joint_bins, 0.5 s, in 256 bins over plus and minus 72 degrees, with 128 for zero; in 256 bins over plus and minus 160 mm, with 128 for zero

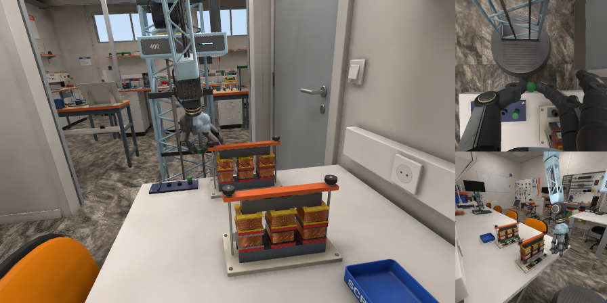R joints -7 67 5 134 8 0 -86, 300 84 114, -37 2 -93, 4 100 1, 11, tips 0 -19 174, 30 95 176, 0 16 177, -30 95 177. Torso joints 761. Camera 1230 134 430, -94 6 -34, 9 99 -6

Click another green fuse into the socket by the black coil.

97 127 120 126 115 131 120 0 128 128 128 128 128 128 128 128 128 128 128 128 128
